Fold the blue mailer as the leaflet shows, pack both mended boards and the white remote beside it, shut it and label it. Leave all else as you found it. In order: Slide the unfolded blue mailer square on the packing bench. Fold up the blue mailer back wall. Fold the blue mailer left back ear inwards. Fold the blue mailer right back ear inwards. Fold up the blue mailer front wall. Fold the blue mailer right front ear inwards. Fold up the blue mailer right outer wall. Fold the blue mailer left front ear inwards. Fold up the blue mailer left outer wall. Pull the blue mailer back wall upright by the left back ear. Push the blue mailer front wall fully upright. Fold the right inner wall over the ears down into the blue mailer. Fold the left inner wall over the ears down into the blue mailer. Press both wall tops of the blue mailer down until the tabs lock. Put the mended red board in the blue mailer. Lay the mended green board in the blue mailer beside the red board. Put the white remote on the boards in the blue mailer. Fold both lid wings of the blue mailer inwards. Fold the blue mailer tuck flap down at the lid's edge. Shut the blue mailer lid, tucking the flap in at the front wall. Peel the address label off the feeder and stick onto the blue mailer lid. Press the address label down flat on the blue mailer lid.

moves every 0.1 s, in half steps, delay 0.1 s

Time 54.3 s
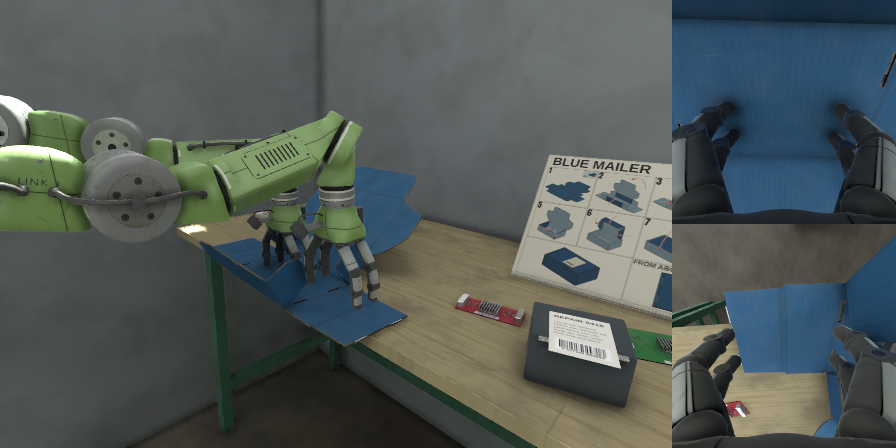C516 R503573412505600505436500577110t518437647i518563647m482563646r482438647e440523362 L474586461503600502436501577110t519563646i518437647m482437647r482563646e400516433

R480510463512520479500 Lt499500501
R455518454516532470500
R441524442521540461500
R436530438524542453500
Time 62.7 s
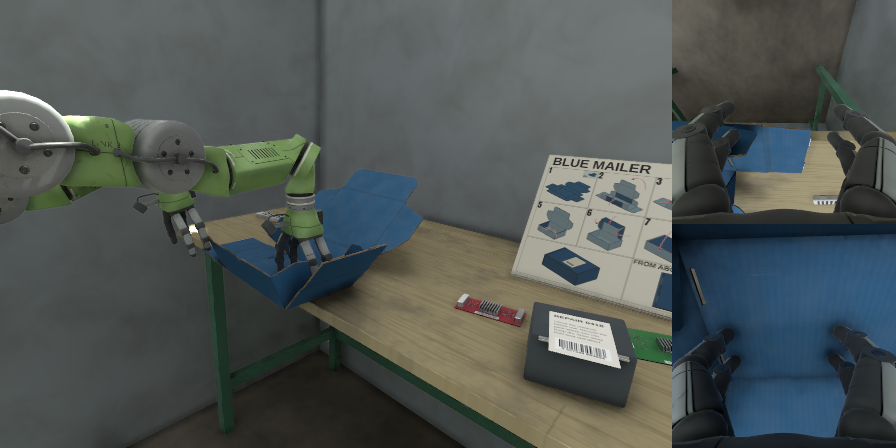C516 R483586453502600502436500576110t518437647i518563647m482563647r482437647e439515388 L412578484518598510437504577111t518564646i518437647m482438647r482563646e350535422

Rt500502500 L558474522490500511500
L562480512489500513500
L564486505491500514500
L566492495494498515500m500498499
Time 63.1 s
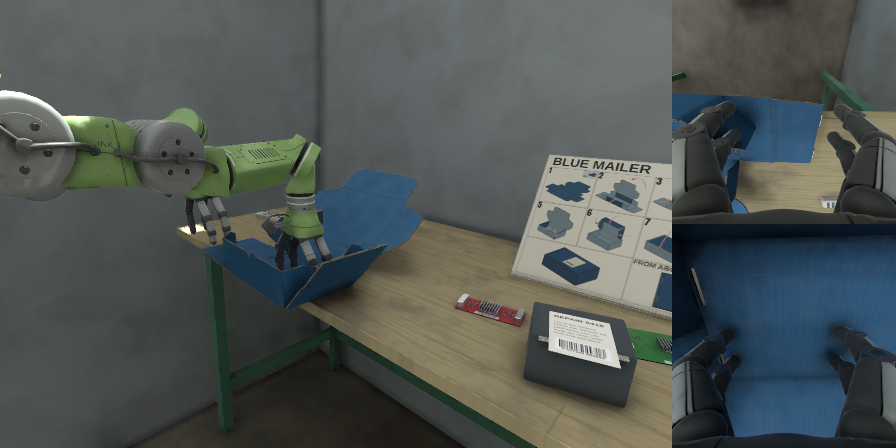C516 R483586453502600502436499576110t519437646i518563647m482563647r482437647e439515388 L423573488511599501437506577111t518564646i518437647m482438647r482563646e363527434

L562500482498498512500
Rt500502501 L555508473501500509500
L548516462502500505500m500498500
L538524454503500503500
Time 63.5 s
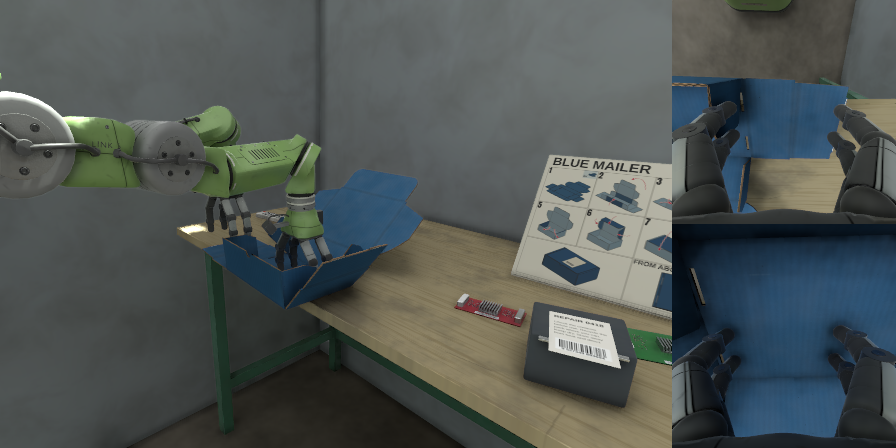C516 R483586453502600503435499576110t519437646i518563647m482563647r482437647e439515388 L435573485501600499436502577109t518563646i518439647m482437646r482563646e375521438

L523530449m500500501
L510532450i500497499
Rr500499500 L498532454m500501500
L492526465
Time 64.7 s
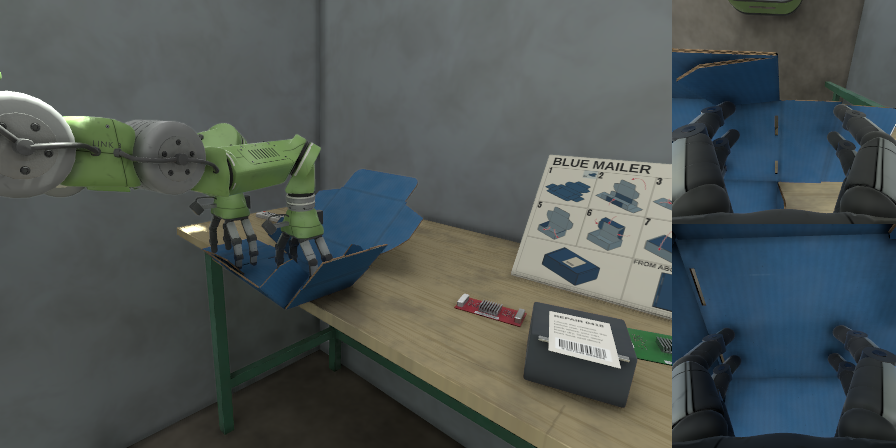C516 R483586453502600502436500577110t518437647i518563646m482563647r482437647e439515388 L440581471500600499436501577111t518563646i518437647m482437647r482563646e375526431

Ri500500501 L497460561
Rt500502501 L479460569503500497500
L460464573507500492500i500501500
L450474567510500491500i500502500
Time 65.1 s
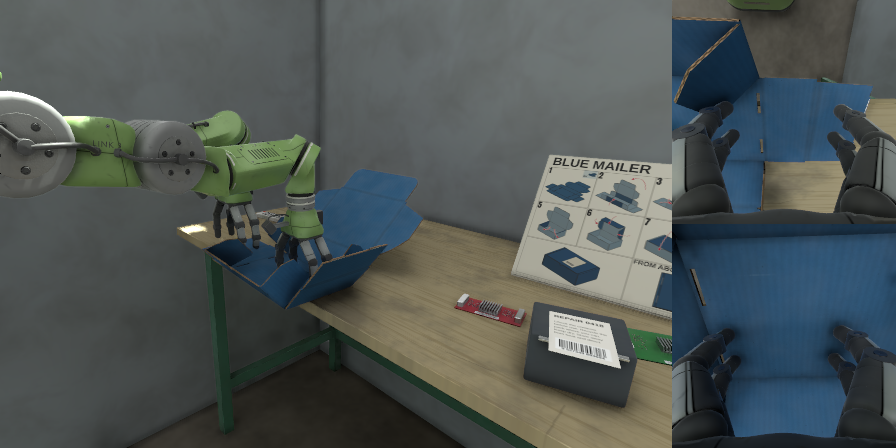C516 R483586453502600502436500577110t518437647i518563646m482563647r482437647e439515388 L439574482501600500436500577112t518563646i518435646m482437646r482563646e377521437

L453480553510500491500
L462492528510496489500
L467506503516486487500
L460522481524472481500
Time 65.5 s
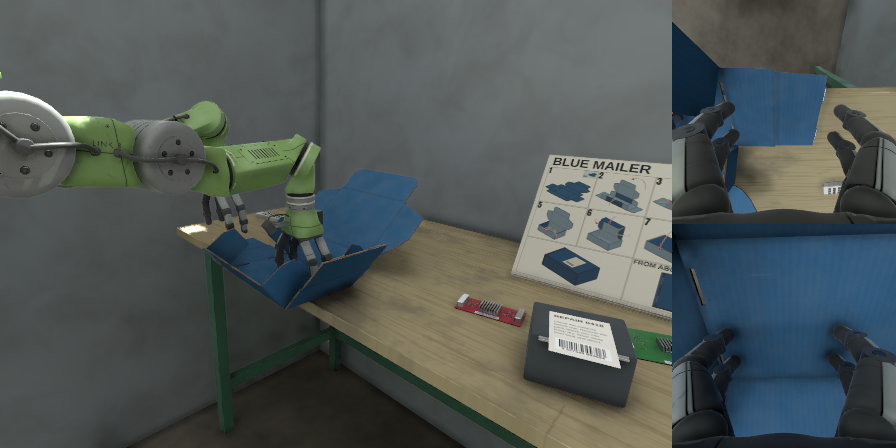C516 R482586453502600502436500577110t518437647i518563647m482563647r482437647e439515388 L430570493509599507435500576111t518563646i518437646m482437646r482563646e369524437

L449532466533462474500
L439538458539458470500
L439542452543458469500
L443546451548460473500
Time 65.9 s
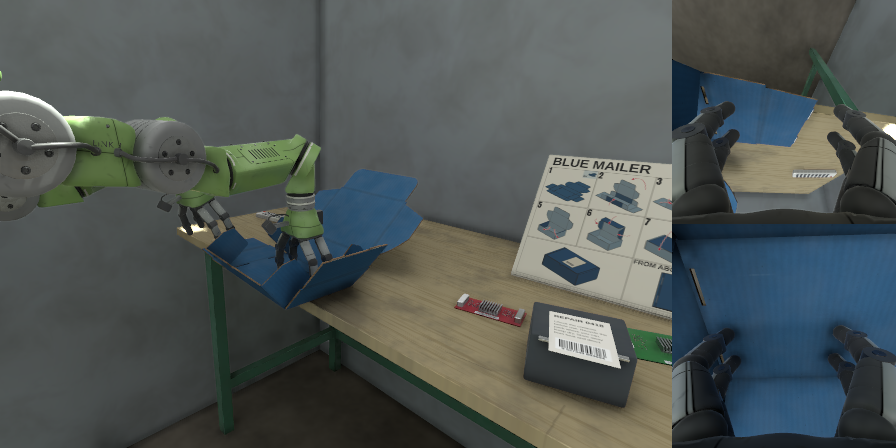C516 R482586453502600502436500577110t518437647i518563647m482563647r482437647e439515388 L420575488521593532418499558111t518563646i518437646m482437646r482563646e350536419

L447552448552462475500
L457558454551470476500
L472568466546480481500
L489572483537490486500
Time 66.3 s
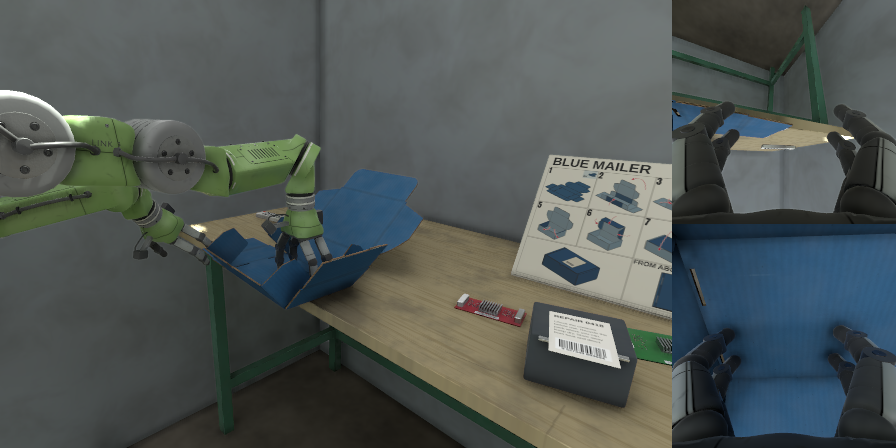C516 R482586453502600502436500577110t518437647i518563647m482563647r482437647e439515388 L409585479523571567406499534111t518563646i518437646m482437646r482563646e326543403

L509564503527500491500
L523546519517504494500
L532524529507506498500
L531500526502506501500
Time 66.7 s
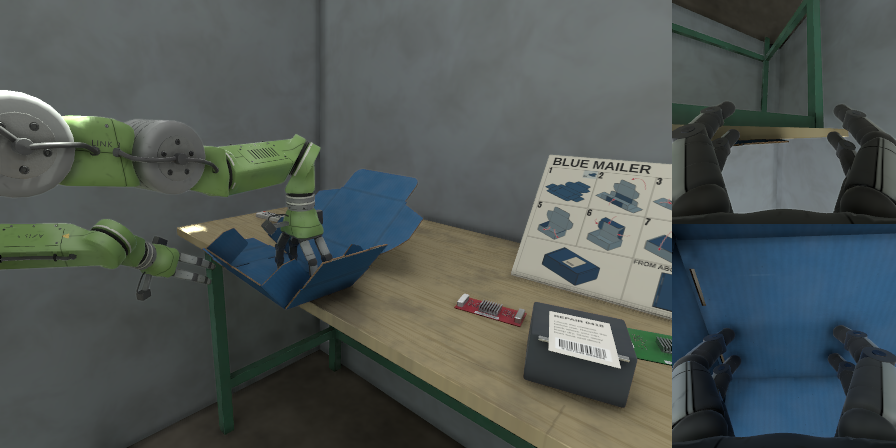C516 R482586453502600502436500577110t518437647i518563647m482563647r482437647e439515388 L409597479526554580405500530111t518563646i518437646m482437646r482563646e322547403

L518476515500504500500
L508456503498504499500
L504444500494508500500
L511440500486514503500
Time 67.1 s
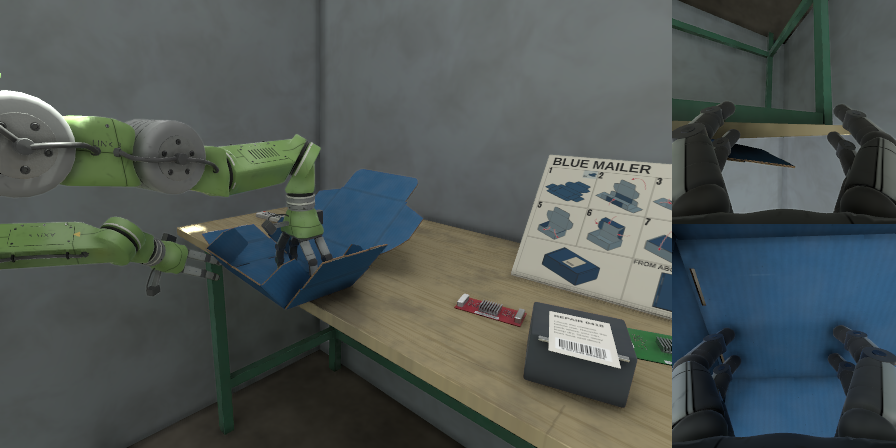C516 R483586453502600502436500577110t518437647i518563647m482563647r482437647e439515388 L413593483529553580406499534111t518563646i518437646m482438647r482563646e325547403

Rt500503500 L520442499476524508500
L530446500465534515500
L539452504456544520500m500497499
L550458508452548527500m500496499
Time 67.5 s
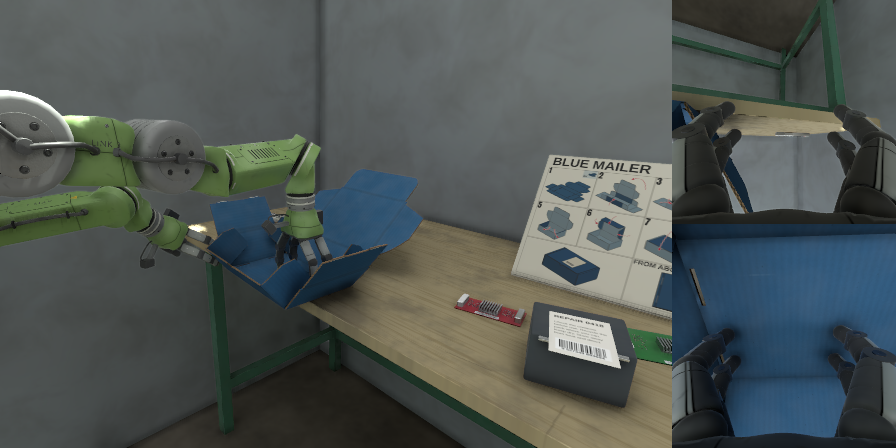C516 R483586453502600502436499577110t518437646i518563647m482563647r482437647e439515388 L416583482536567565413500549111t518563646i518437646m482439647r482563646e327543402

Ri500499500 L560464510451546533500
Rr500499500 L564468505454538538500m500496499
L562472495457526542500
Rt500503501 L553478483465516543500m500496499
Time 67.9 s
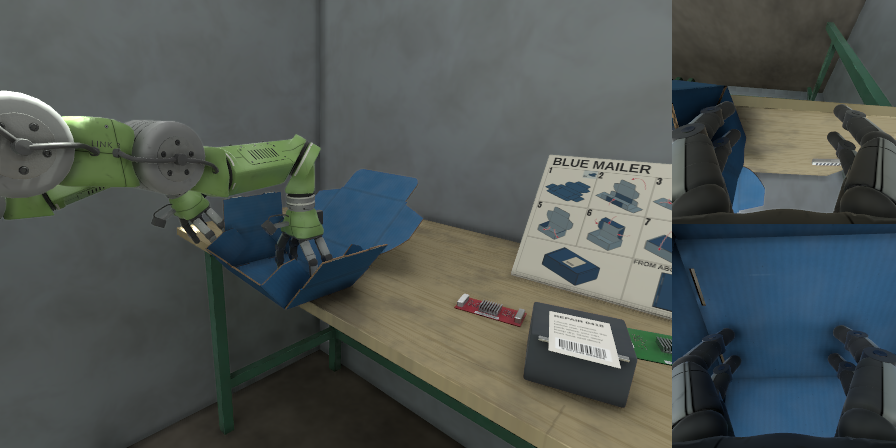C516 R483586453502600502436500577110t518437646i518563646m482563647r482437647e439515388 L427577483533590528431503572110t518563646i518437646m482438647r482563646e348536417

L548484475473506537500m500499500
L527492478i500496499m500499500
Rt500504502 L492498497501500496500i500493499
L459506508517494477500i500491498m500495499
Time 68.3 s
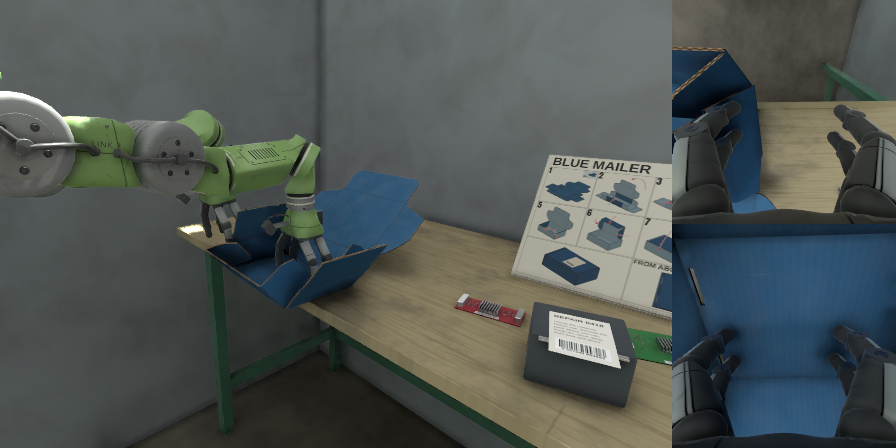C516 R482586453502600502436500577111t519436646i518563646m482563647r482436647e439515388 L435574479511599509436501577105t518563646i518443647m482440647r482563646e366525429

L435514504528482470500i500491498m500496499
Ri500499502r500501500 L425516489532468476500m500499500
L427514473528456489500i500495499m500501500
L434510465521454501500i500501500
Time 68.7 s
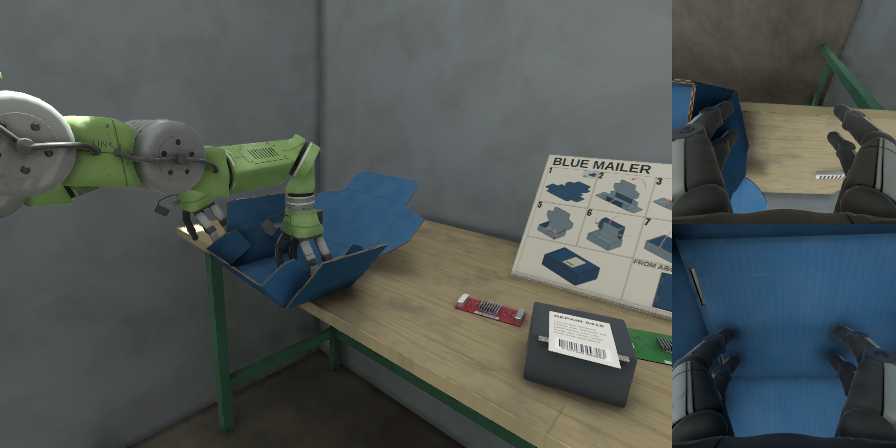C516 R482586453503600502436500577110t519437647i518563646m482563647r482436647e439515388 L424575480525593527427500569113t518563646i518435646m482436647r482563646e349534417

L445506465514464507500i500503501
Ri500499501 L461502473507476509500i500504501
L480500484
hold
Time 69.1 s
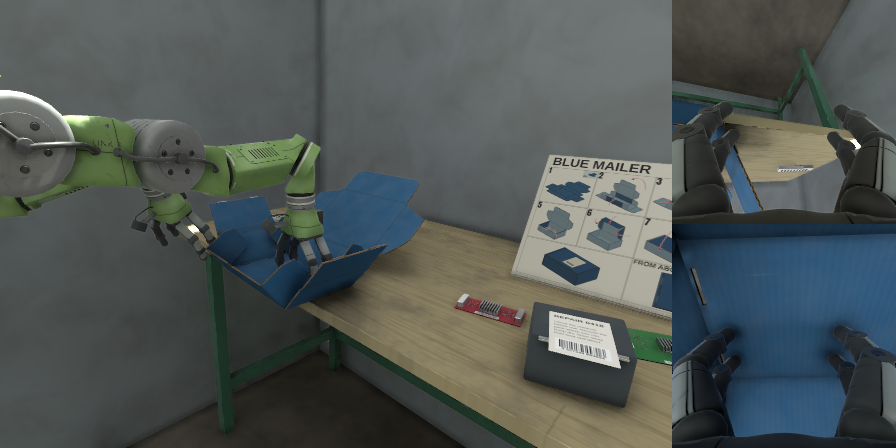C516 R483586453502600502436500577110t518437647i518563647m482563647r482437647e439515388 L412577474514589542412492547112t518564646i518436646m482437647r482563646e338535409

Rt500503500 L500502500
hold
hold
L503478497498504499500t500498500i500503500m500502500r500497500
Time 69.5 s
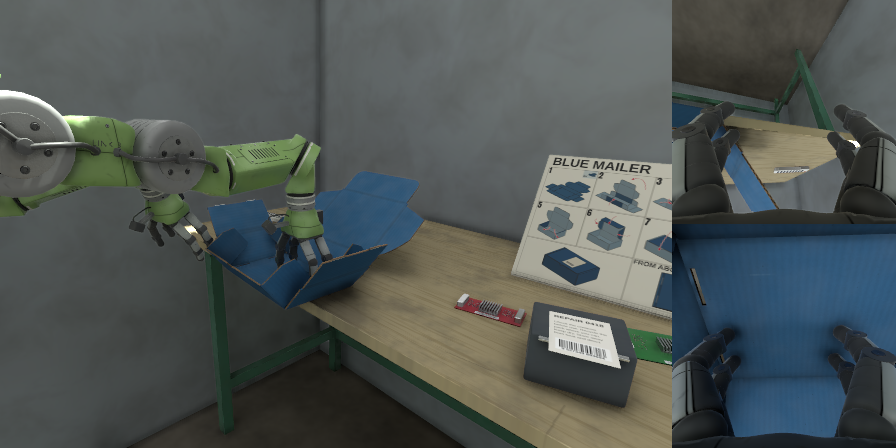C516 R483586453502600502436500577110t519437647i518563647m482563647r482437647e439515388 L411577473513590542412491546111t518564646i518437646m482437647r482563646e338534409

L507454492496510499500t500492500i500508500m500508500r500491500
L514436484490520498500t500488500i500512500m500512500r500487500
L524434477484528498500t500489500i500512500m500512500r500487500
Ri500498500 L541448475480532501500t500493500i500512500m500512500r500487500e537484522
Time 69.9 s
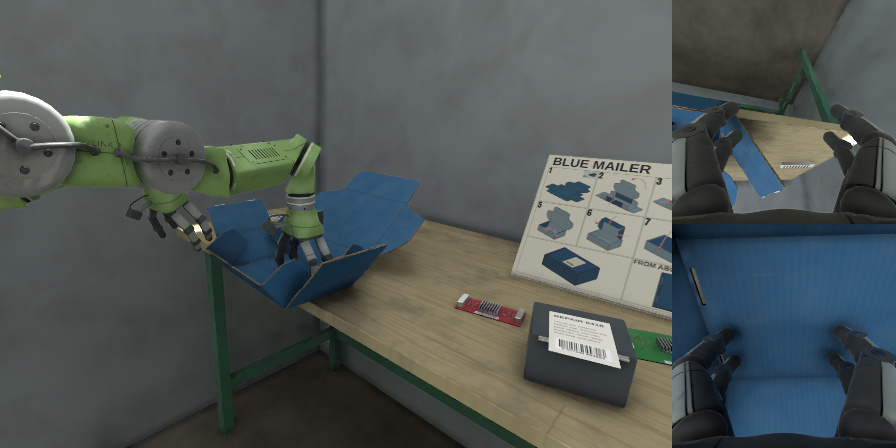C516 R483586453502600503436499577110t519437646i518563647m482563647r482437647e439515388 L413569471517591538415493553097t518557646i518444646m482444647r482556646e339532409

L561466480482534502500t500495500i500512500m500512500r500487500e554488533
L587482490485530505500t500495500i500512500m500512500r500487500e575486545
L606492503489524507500t500494500i500512500m500512500r500488500e594480552
L616502526493516506500t500492500i500512500m500512500r500490500
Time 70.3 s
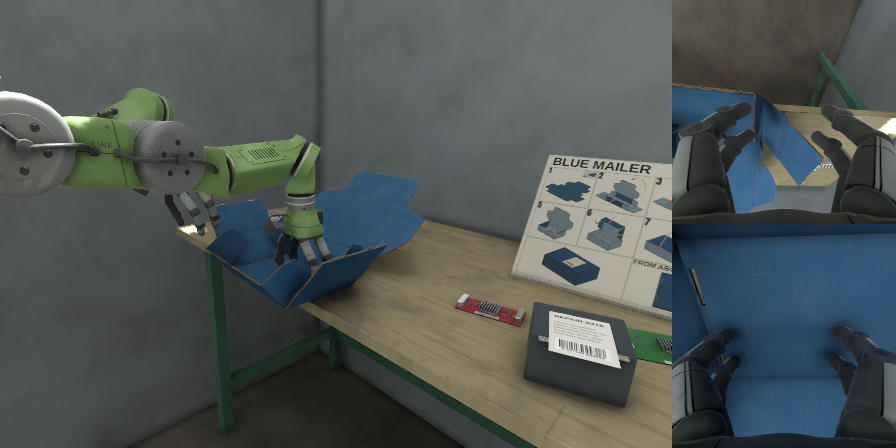C516 R483586453502600502436500577110t518437646i518563646m482563647r482437647e439515388 L425561467522595523429500571075t518548646i518458646m482458647r482540646e349529416

Rt499503502 L616510549497510503500t500491500i500505500m500505500r500495500
L610514566497506501500t500489500i500505500m500505500r500496500
Ri500498502 L602516576t500496501i500501500m500501500r500499500
L587518575t500493499i500514497m500514497r500487497
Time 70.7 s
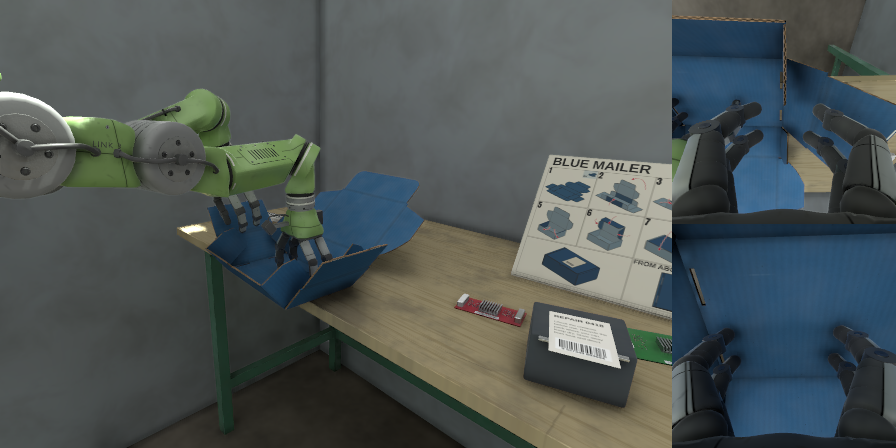C516 R483586453503600502436500577110t518437647i518563646m482563647r482437647e439515388 L448562475520597517436500577055t518538646i518467647m482467647r482532646e372523428

L574522564t500499500i500502500m500502500r500499500
L554530545t500495500
L536534530t500493499i500506499m500506499r500494499
Rt500503500 L515526516t500484496i500521493m500521493r500479493
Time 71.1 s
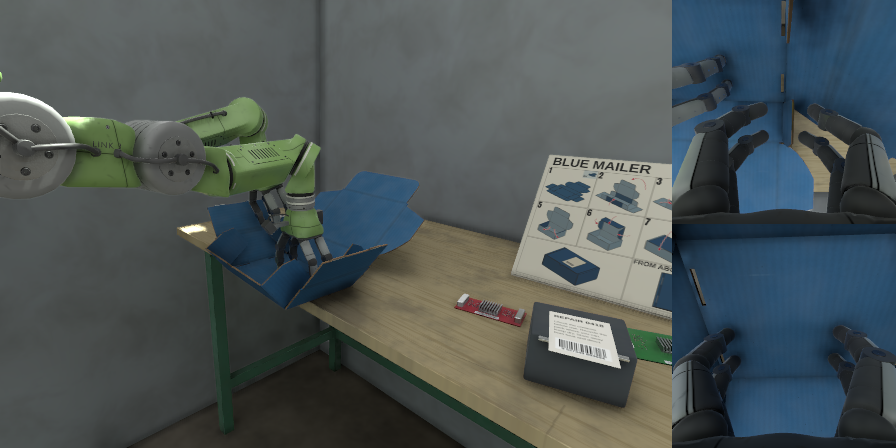C516 R483586453502600502436500577110t518437647i518563647m482563647r482437647e439515388 L464566488520597516436500577045t518533646i518472646m482473646r482527646e386517438

Lt500500501i500499500m500499500r500501500
L499504502t500504501i500491502m500491502r500509502
Lt500508502
hold
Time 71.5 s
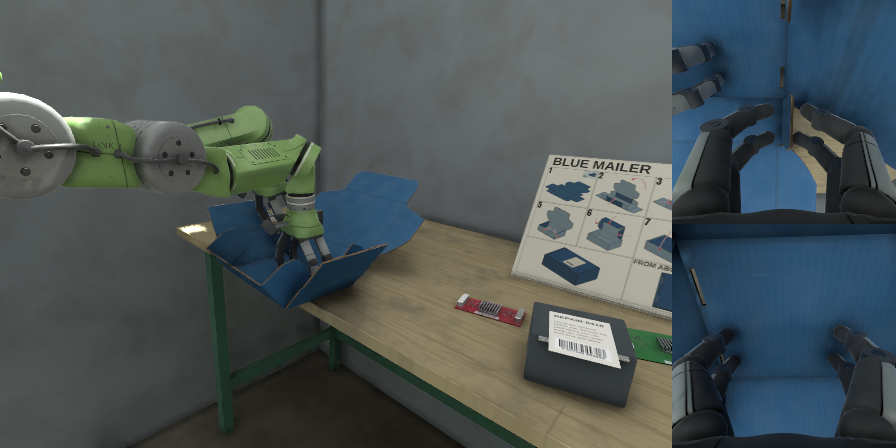C516 R483586453502600502436499577110t518437646i518563647m482563647r482437647e439515388 L466570490521596517436500577034t518527646i518477645m482478645r482522645e388517440

hold
Lm500503500r500496500
Lm500508501r500491501
Lm500516495r500484495
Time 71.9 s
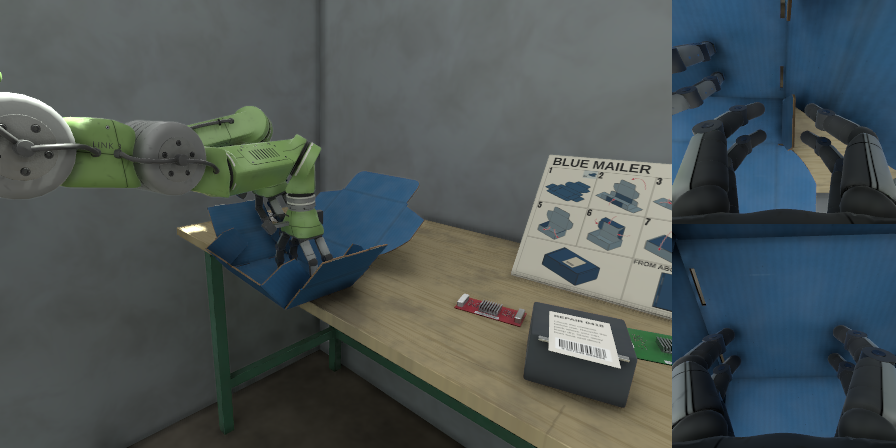C516 R483586453502600502436499577110t518437646i518563647m482563647r482437647e439515388 L466570490521596517436500577044t518530646i518470646m482472646r482528646e388517439

Lm500516495r500484495
Lm500516494r500484494
Lm500515493r500485493
Lm500514493r500486493
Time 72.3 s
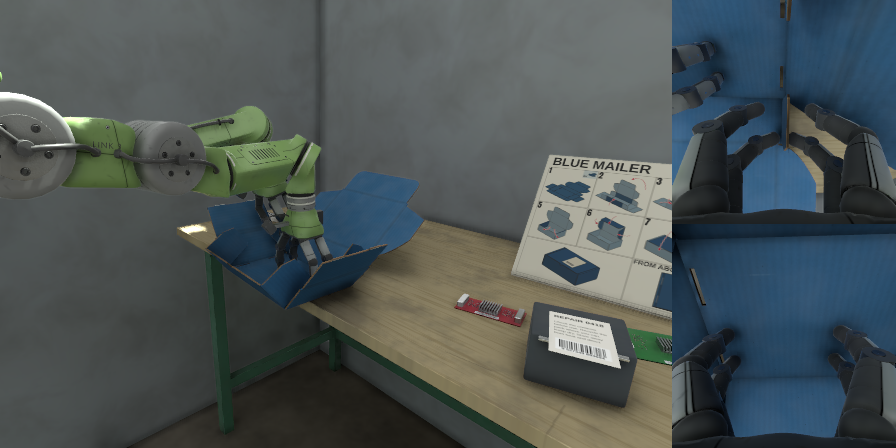C516 R483586453502600502436499577110t518437646i518563647m482563647r482437647e439515388 L466570490521596517436500577044t518530646i518470646m482490642r482510641e388517439

Lm500514492r500486492
Lm500514492r500486492
Ri500498500
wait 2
Rt500503502i500497501
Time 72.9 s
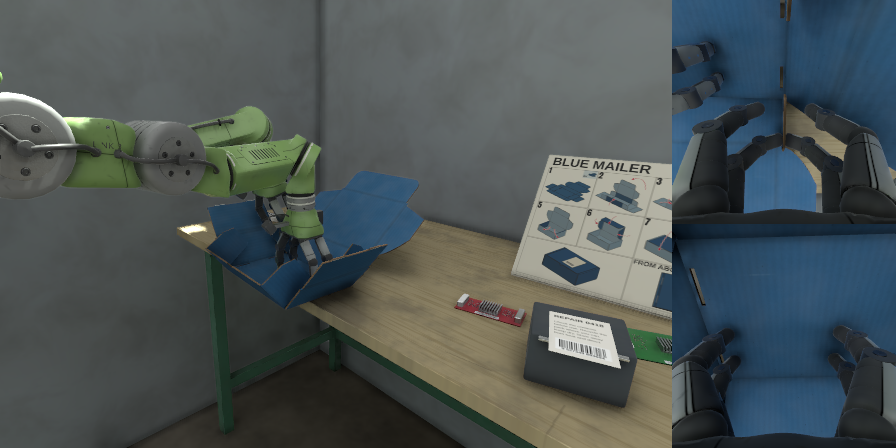C516 R483586453502600502436500577110t518437646i518563646m482563647r482437647e439515388 L466570490521596517436500577044t518530646i518470646m482493640r482507640e388517439

hold
L500496500
Rt499504501
Ri500498502
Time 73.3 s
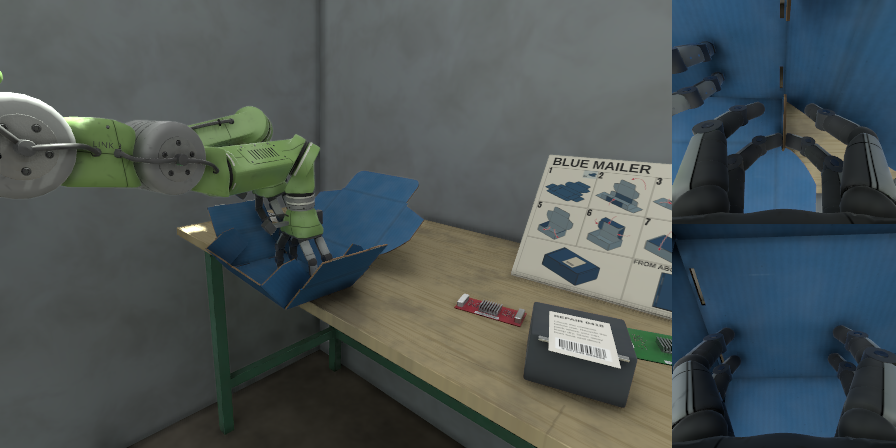C516 R482586453503600502436500577110t519437647i518563646m482563647r482437647e438515388 L466570490521596517436500577044t518530646i518470646m482493640r482507640e388517439

hold
hold
L493498491499500502500
L483498483496500505500
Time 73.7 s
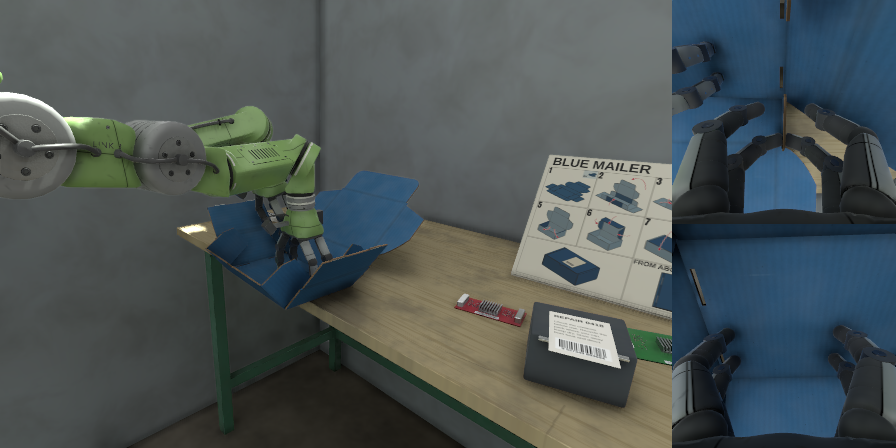C516 R483586453502600502436500577110t518437647i518563647m482563647r482437647e439515388 L466570490520596517436500577044t518530646i518470646m482493640r482507640e388517440

L477500476495500507500
Rt500504500 L477504476495500507500
L476508478493500508500
L477510481493500508500
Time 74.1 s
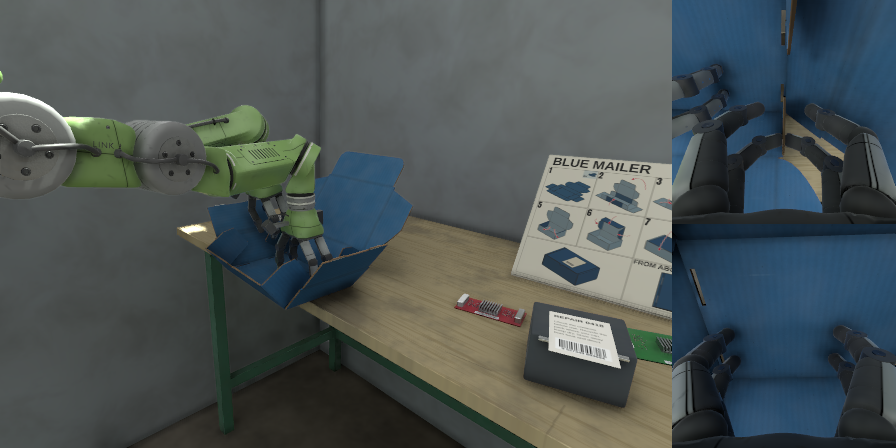C516 R483586453502600502436500577110t518437647i518563647m482563647r482437647e439515388 L461570486516598514436500577044t518530646i518470646m482493640r482507640e386518438

Ri500497501 L477512481493500508500
Rt500503501 L477516481493500508500
L479520482493500508500
L480522484495500509500
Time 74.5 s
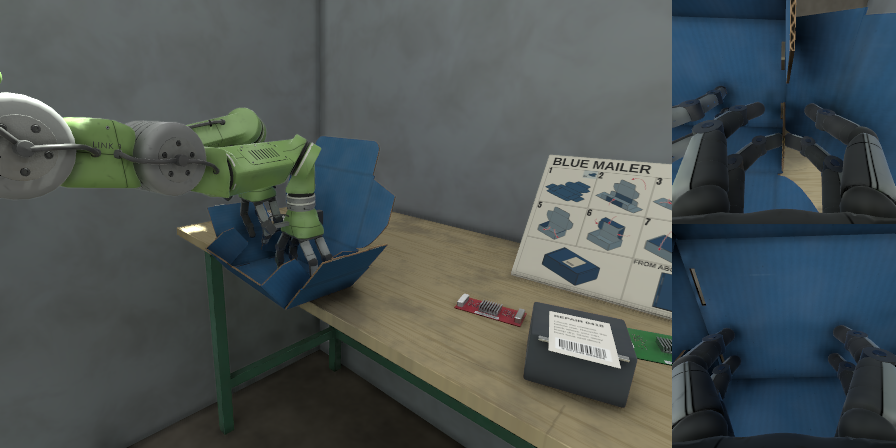C516 R483586453502600502436499577110t518437646i518563646m482563647r482437647e439515388 L456573482511599509436500577044t518530646i518470646m482493639r482507639e384518437

L482524485495500507500
R496524494 L484524486495500507500
R497510497 L489518490
R501494498t500504502
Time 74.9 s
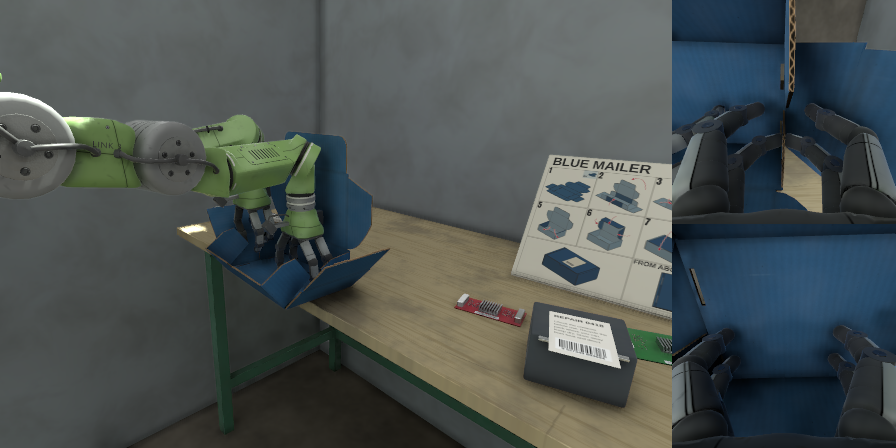C516 R483586453502600502436499577110t518437646i518563647m482563647r482437647e439515388 L453577479507600506436500577044t518530646i518470646m482493639r482507639e383520436

R496474494
R491460490t500501501
R490468492t500498499i500501499
Rt500497499i500502499
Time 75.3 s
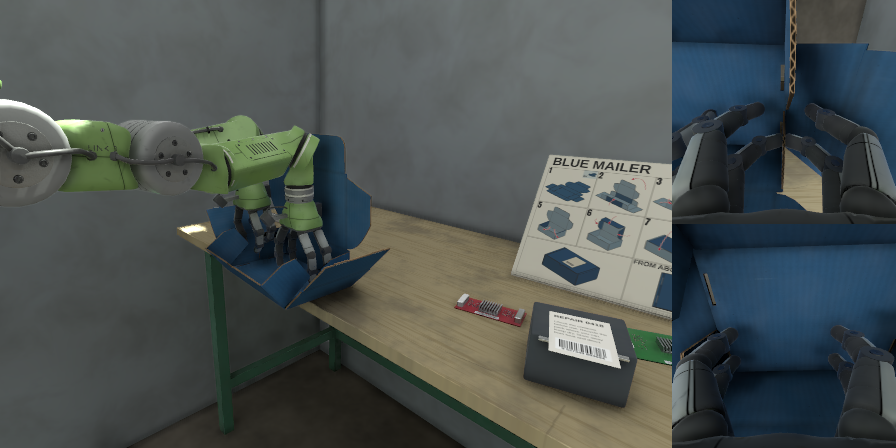C516 R482580452503600502436500577105t518440648i518561648m482563647r482437647e437515386 L453577479507600506436500577044t518530646i518470646m482493639r482507639e382520435

hold
hold
hold
R499498497
R498498495
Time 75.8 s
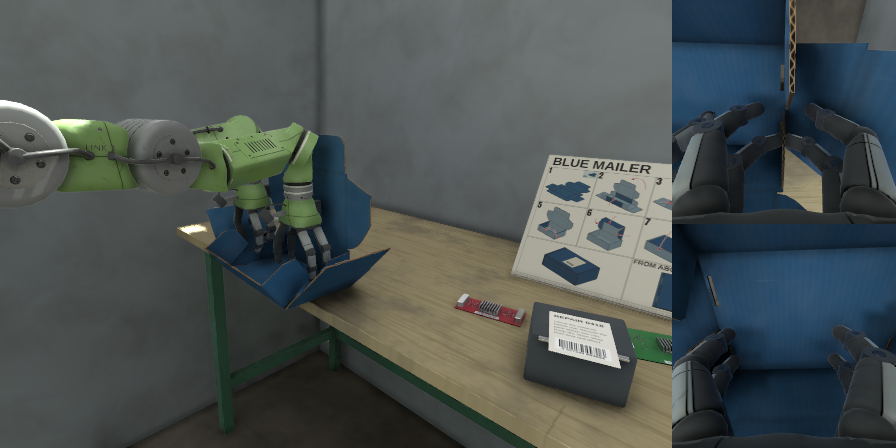C516 R482580452503600502436500577109t518438647i518562647m482563647r482437647e437515386 L453577479507600506436500577044t518530646i518470646m482493639r482507639e382520435

hold
hold
hold
R494476500t500506500i500494500m500495500r500506500
R489450502t500511500i500489500m500489500r500511500
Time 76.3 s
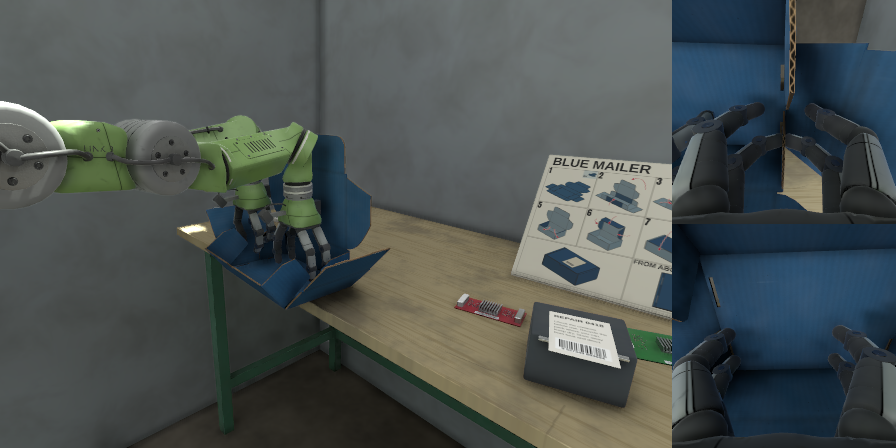C516 R481580451503600502436500577109t518438647i518562647m482563647r482437647e437515386 L453577479507600506436500577044t518530646i518470646m482493639r482507639e382520435

R478424501t500511500i500488500m500488500r500512500
R469418497503500499500t500508500i500488500m500488500r500512500
R452436486505500498500i500488500m500488500r500512500
R431466474508500495500t500503500i500488500m500488500r500512500
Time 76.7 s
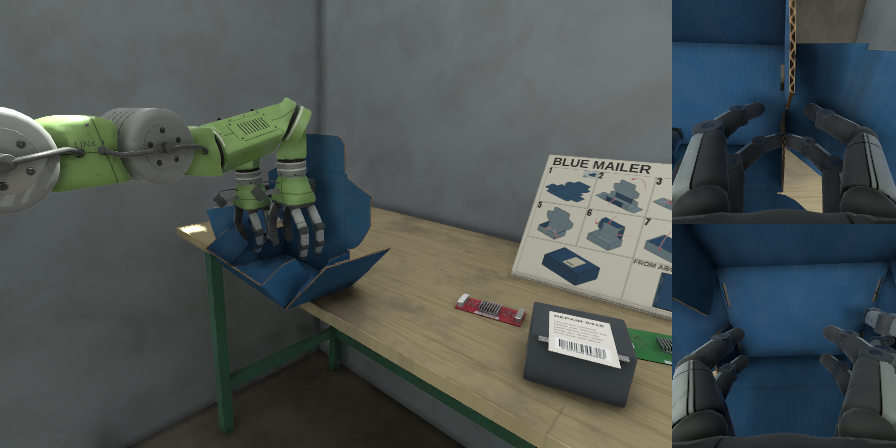C516 R478566452503600503436500577086t518449647i518551647m482551647r482449647e434510384 L453577479507600506436500577044t518530646i518470646m482493639r482507639e382520435

R410496460511498493500t500505500i500488500m500488500r500512500
R397516451514498490500t500507499i500495500m500495500r500505500
R387528443515498488500t500509500i500495500m500495500r500505500
R379530440517498489500t500509500i500498500e419562389 Le503498503
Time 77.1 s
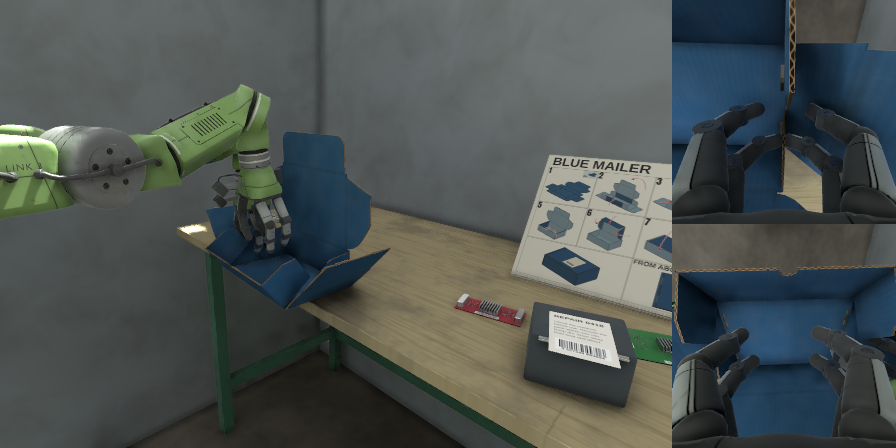C516 R461563445509599512435497576067t518455647i518538647m482538647r482462647e421518370 L453577479507600506436500577044t518530646i518470646m482493639r482507639e382520435

R377530442517498489500t500502500i500494500m500494500r500506500
R379530442517500489500t500511498i500481496m500481496r500519496
R396530453516500491500t500501500i500499500m500499500r500501500
R414534466516502491500t500502500i500504500m500504500r500496500
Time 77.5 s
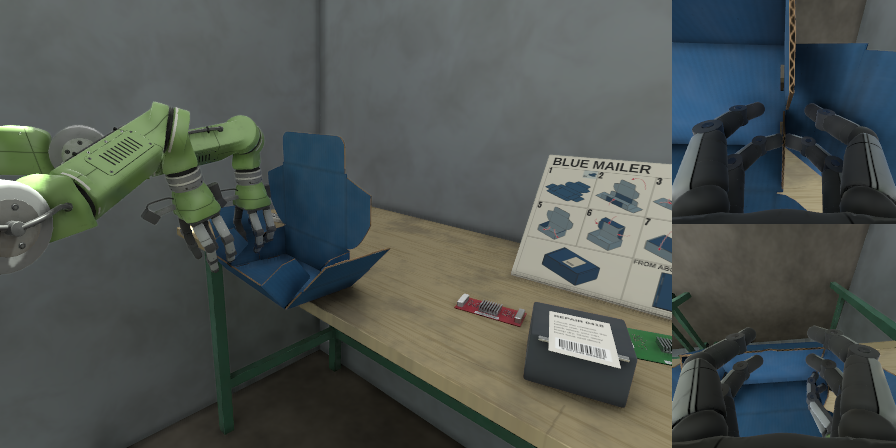C516 R437569433518595524434493575053t518462646i518531646m482532646r482469646e406529346 L453577479507600506436500577044t518530646i518470646m482493639r482507639e383519435

R449536494518504492500r500490502
R483538522520508492500
R511544545520512492500
R528546557522514493500
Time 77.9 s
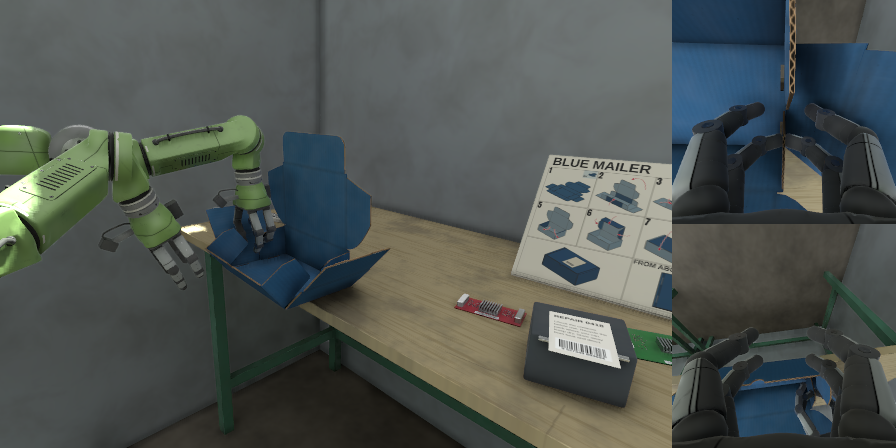C516 R425576432525590535436488576054t518464646i518534646m482535646r482465647e402534334 L453577479507600506436500577044t518530646i518470646m482493639r482507639e383519435

R532540557520514492500
R528530546517510494500
R520508531510506495500
R517488517
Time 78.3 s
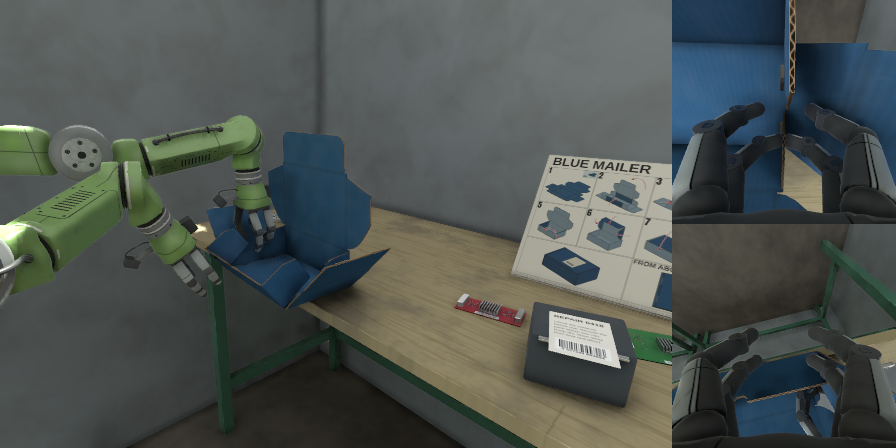C516 R431584443533583544442481579055t518464646i518535646m482535646r482465647e403539339 L453577479507600506436500577044t518530646i518470646m482493639r482507639e382519435

R518478515
R519478513
R520480516
R520482516
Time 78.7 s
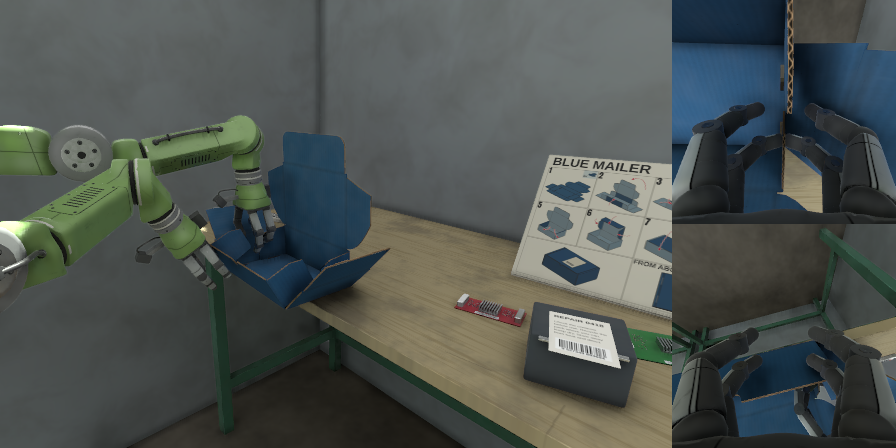C516 R435581447534582545443480580055t518464646i518535646m482535646r482465647e403538343 L453577479507600506436500577044t518530646i518470646m482493639r482507639e382519435

R521484518
R521488518m500501501
R515490512
hold
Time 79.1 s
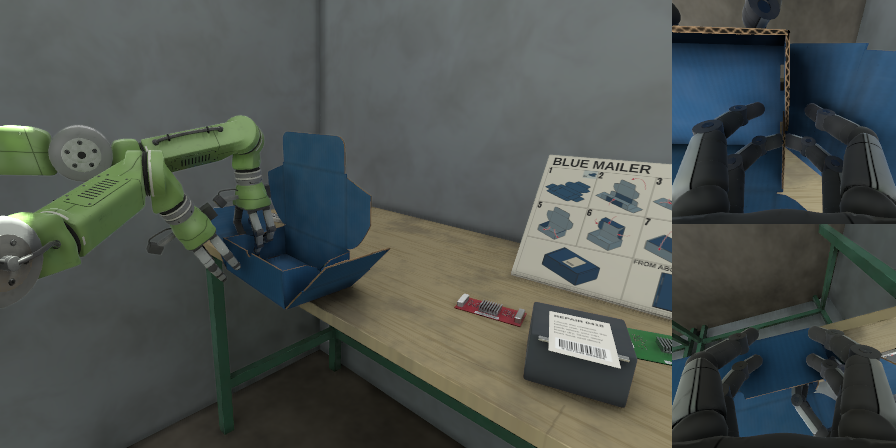C516 R440578451534582545443480580055t518464646i518535646m482535646r482465647e404537347 L453577479507600506436500577044t518530646i518470646m482493639r482507639e382519435

hold
R501498503
Rm500503501 Lt500494500i500507500
Rm500504501 Lt500485501i500511500
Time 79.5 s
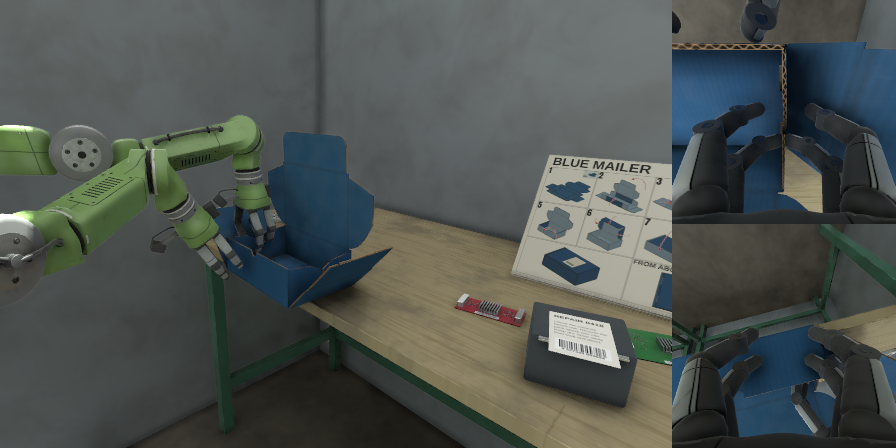C516 R440578451534583545443480579055t518464646i518535646m482533647r482465647e405537348 L453577479507600506436500577044t518530646i518470646m482493639r482507639e383519435

Rm500505501 Lt500481498i500514497
Lt500480496i500515496
Rm500506501 Lt500480494i500514496
Li500512497
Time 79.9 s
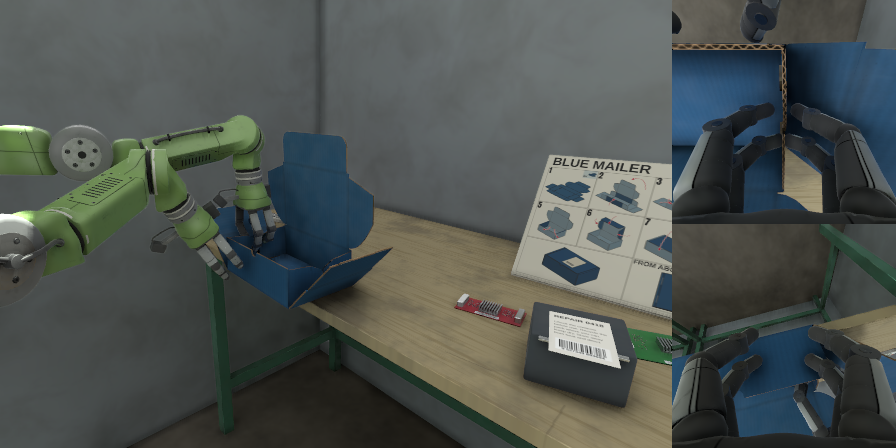C516 R440578451534583545443480579055t518464646i518535646m482533647r482465647e405537348 L453577479507600506436500577012t518512645i518484644m482493639r482507639e383519435

Rm500507500 Lt500484494i500511497
Lt500481492i500512496
Rm500508500
Rm500508501 Lt500492494
